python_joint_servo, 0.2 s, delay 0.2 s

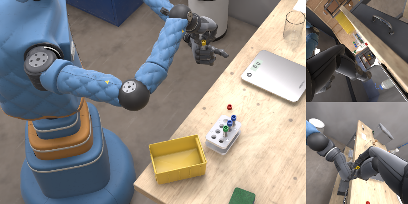R joints 105 41 -83 97 79 -68 30, 602 -150 148, 0 0 -100, 88 48 0, 6, tips 17 36 123, 24 56 124, 6 60 125, -14 43 56. L joints 81 5 -91 63 32 14 -47, 664 -179 79, 85 -53 0, 53 85 0, 12, tips 39 -10 122, 24 -34 76, 6 -43 51, -14 -43 54. Torso joints 306. Camera 314 -1375 1409, 5 62 -78, 98 -17 -7
right.servo_j([1.826, 0.719, -1.449, 1.690, 1.377, -1.189, 0.523])
right.gripper.move(0.006)
right.move_thumb(0.017, 0.036, 0.123)
right.move_index(0.024, 0.056, 0.124)
right.move_middle(0.006, 0.060, 0.125)
right.move_ring(-0.014, 0.043, 0.056)
left.servo_j([1.412, 0.089, -1.595, 1.103, 0.566, 0.244, -0.819])
left.gripper.move(0.012)
left.move_thumb(0.039, -0.010, 0.122)
left.move_index(0.024, -0.034, 0.076)
left.move_middle(0.006, -0.043, 0.051)
left.move_ring(-0.014, -0.043, 0.054)
torso.move(0.306)

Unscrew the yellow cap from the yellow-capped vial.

right.servo_j([1.818, 0.722, -1.453, 1.696, 1.370, -1.184, 0.527])
right.gripper.move(0.000)
right.move_thumb(0.021, 0.064, 0.110)
right.move_index(0.023, 0.043, 0.118)
right.move_middle(0.006, 0.043, 0.116)
right.move_ring(-0.013, 0.042, 0.056)
left.servo_j([1.417, 0.091, -1.598, 1.108, 0.569, 0.238, -0.812])
left.gripper.move(0.011)
left.move_thumb(0.018, -0.011, 0.123)
left.move_middle(0.006, -0.045, 0.050)
left.move_ring(-0.014, -0.045, 0.052)
